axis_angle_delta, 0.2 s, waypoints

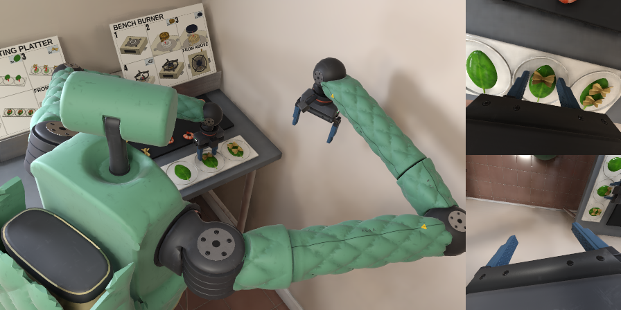R 679 -177 414, 0 0 -100, 0 100 0, 110. L 695 210 30, 0 0 -100, 94 -34 0, 55. Base. Camera -382 -510 1365, 61 34 -71, 57 -81 10

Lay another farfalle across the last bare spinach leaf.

right position: 0.0 0.0 0.0; rotation: 0.29 -0.96 -0.02 0.1
left position: 0.0 0.0 0.9; rotation: 0.26 -0.95 0.20 0.1
base: 0.0 0.0 0.0
